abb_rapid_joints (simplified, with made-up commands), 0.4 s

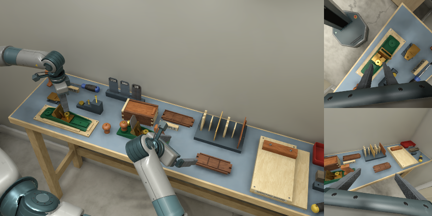R joints 56 67 -27 138 -123 103 61, 564 -415 237, 73 -15 -67, -21 -98 0, 128. L joints 89 43 -78 118 -86 100 -132, 527 194 111, 0 0 -100, 45 89 0, 35. Torso joints 675. Base. Camera -80 -747 1200, 58 38 -72, 59 -81 4
T_ROB_R: MoveAbsJ [56.4,66.8,-26.7,137.8,-123.0,103.3,60.8], v10, fine, tool0;
T_ROB_R: g_MoveTo 128.0;
T_ROB_L: MoveAbsJ [89.0,42.8,-78.5,117.6,-85.9,99.7,-131.6], v10, fine, tool0;
T_ROB_L: g_MoveTo 35.0;
Set_torso [674.6];
Set_base [0.0,0.0,0.0];

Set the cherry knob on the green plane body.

T_ROB_R: MoveAbsJ [56.6,66.7,-26.7,137.8,-122.8,103.5,60.8], v10, fine, tool0;
T_ROB_L: MoveAbsJ [90.8,42.9,-80.4,117.6,-85.0,98.7,-78.3], v20, fine, tool0;
T_ROB_L: g_MoveTo 58.0;
Set_torso [673.3];
